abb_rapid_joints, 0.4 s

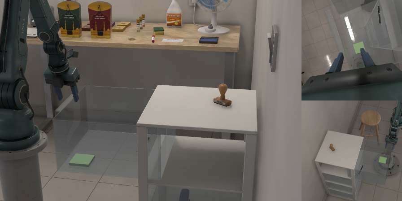R joints -41 18 140 1 2 2, 271 234 252, 26 22 -94, 63 -77 0, 52. Camera -363 -1254 849, 52 78 -36, 83 -56 -1
MoveAbsJ [-41.4,17.6,140.2,0.7,2.3,2.0], vmax, fine, tool0;
g_MoveTo 52.4;

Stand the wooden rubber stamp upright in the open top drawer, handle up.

MoveAbsJ [-24.6,17.1,133.2,-2.0,9.5,-5.5], vmax, fine, tool0;
